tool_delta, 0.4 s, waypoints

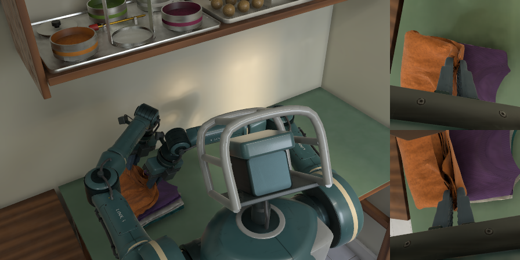R -171 931 990, -44 89 13, 74 27 61, 8. L -247 932 1080, -34 94 0, 75 28 60, 8. Base. Camera 1075, -2 59 80, 100 4 0

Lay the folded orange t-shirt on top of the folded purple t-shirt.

R495525513500500500499 L497525514500500500499 B500500500
